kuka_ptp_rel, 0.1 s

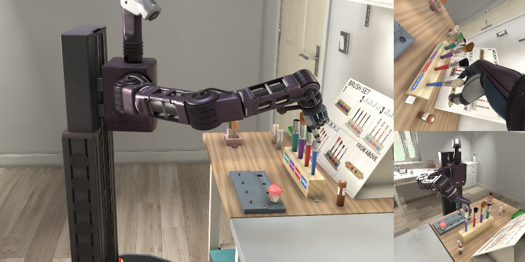R joints 94 47 -78 63 113 -73 -76, 618 -238 183, 37 -4 -93, 11 99 0, 23, tips 12 15 105, 13 64 105, 5 37 64, -8 34 55, -18 33 50. Torso joints 558. Base. Camera 351 -1564 637, -5 95 -32, 100 6 1

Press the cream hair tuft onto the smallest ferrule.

PTP_REL {A1 -0.17, A2 3.32, A3 0.67, A4 5.86, A5 -0.04, A6 0.69, A7 2.12}
GRIP(29.2)
SET_thumb({thumb_x -0.1, thumb_y -5.9, thumb_z 0.0})
SET_index({index_x 0.1, index_y 6.2, index_z 0.0})
SET_middle({middle_x 0.2, middle_y -0.6, middle_z -2.8})
